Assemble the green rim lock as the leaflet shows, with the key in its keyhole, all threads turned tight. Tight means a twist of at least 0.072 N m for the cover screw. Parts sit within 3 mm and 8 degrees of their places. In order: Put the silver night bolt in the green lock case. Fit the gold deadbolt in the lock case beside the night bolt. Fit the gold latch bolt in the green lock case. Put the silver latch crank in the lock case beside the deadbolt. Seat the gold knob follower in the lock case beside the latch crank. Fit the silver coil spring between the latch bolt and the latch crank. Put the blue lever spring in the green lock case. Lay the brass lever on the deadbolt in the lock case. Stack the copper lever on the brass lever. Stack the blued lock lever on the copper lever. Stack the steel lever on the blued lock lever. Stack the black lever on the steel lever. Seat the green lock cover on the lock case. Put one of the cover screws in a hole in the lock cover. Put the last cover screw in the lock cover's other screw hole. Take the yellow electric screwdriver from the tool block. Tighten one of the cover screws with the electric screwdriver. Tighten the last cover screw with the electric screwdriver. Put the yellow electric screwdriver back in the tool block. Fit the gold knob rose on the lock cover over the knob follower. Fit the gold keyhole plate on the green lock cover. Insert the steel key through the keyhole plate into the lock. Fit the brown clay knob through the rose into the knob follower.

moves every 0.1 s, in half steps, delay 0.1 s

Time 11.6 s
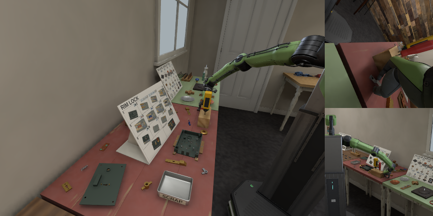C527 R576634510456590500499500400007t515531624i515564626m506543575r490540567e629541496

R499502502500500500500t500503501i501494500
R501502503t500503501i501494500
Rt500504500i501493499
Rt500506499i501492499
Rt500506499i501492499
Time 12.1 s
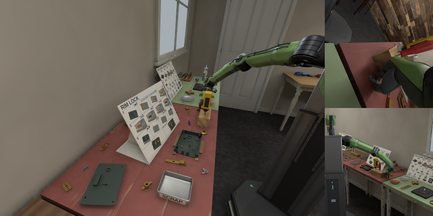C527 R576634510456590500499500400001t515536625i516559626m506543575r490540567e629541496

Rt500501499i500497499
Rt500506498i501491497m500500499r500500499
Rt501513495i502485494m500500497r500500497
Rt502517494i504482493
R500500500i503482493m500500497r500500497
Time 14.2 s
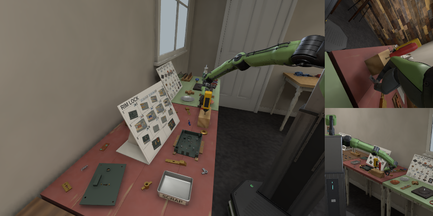C527 R576624511462592490501489401000t515537624i516557625m506544564r490542557e625539495

R475442499499478502500
R469432498501470505500
R465428496503466506500
R468430496503468506500
R474442497501476505500
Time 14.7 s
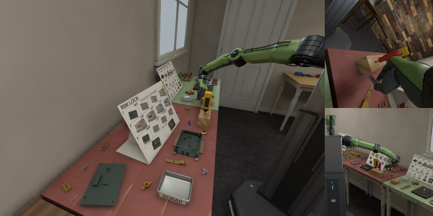C527 R568607510461591482525491404000t515537624i516557625m506544564r490542557e616532493

R481456496500484504500
R492476498499490502500
hold
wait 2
B500500502
B498500510
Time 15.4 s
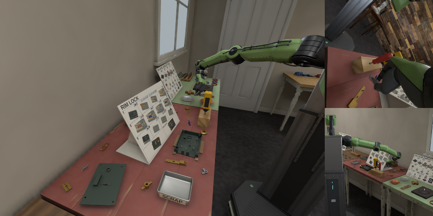C527 R566601509461590479533492406000t515537624i516557625m506544564r490542557e613530492

B496500522
R498498499 B494500534
R498498496 B492500544
B490500554
B489499563
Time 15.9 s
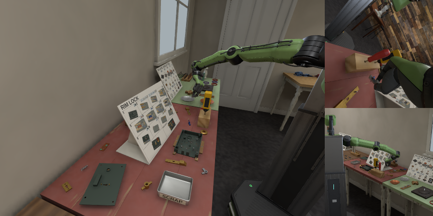C527 R555601494464590474545492411000t515537624i516557625m506544564r490542557e604530483

R500500500 B488499571
R499500497 B487499576
B486499580
B485499583
R500500500 B485499584
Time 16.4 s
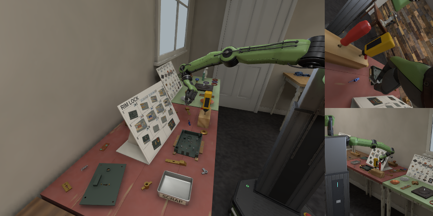C527 R538601457473590465567492426000t515537624i516557625m506544564r490542557e589530460

B485499584
B485499582
B486499577
B488499571
B489499564
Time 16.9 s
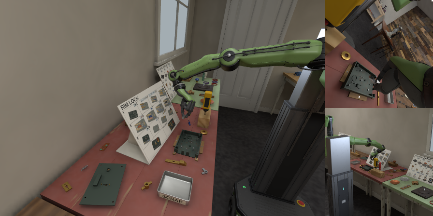C527 R532602420482590460584492446000t515537624i516557625m506544564r490542557e580530433

B490499555
R501498503 B492499545
B494500535
B496500524
R499500502 B498500512
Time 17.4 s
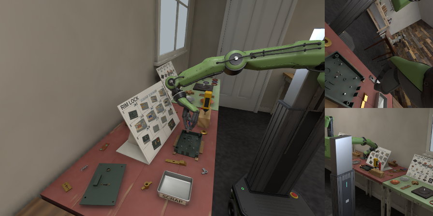C527 R534601394490590457592492461000t515537624i516557625m506544564r490542557e579530418

R498500503
Rt502508498i501493498m500501499r500501500
hold
R501498498
hold
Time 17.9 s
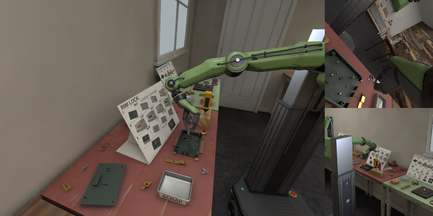C527 R534601394490590457592492462000t516537624i516558626m506545563r490543557e579531417

hold
hold
R500502500
R500512500e500512500
R502528501e500530500
R500544500e500542500
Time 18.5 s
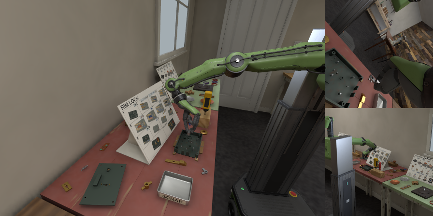C527 R534604394490590457592492462000t516537624i516558626m506545563r490543557e579533418

R500554500e501548503
R498556499e501548503
R499552502e501548503
R500546500e500546500
R500536500e499546497
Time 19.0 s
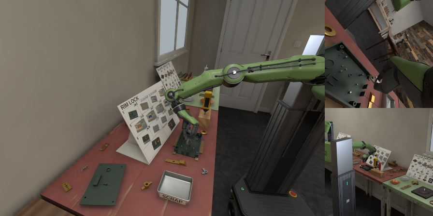C527 R534618394490590457592492462000t516537624i516558626m506545563r490543557e579546418

R498520499e499530497
hold
hold
hold
hold
